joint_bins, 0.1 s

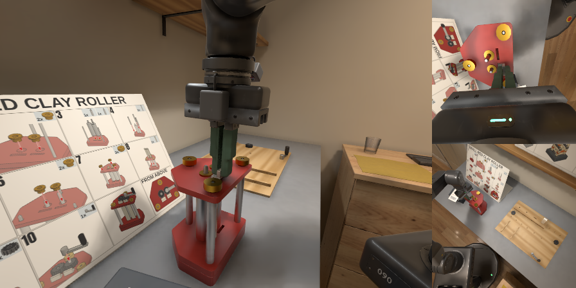R joints 7 25 90 0 65 122, 492 -124 174, 0 0 -100, -77 64 0, 5. Torso joints 424. Base. Camera 561 150 291, -20 -94 -28, -98 19 4

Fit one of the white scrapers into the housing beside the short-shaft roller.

128 128 128 128 127 128 1 128 128 128 128
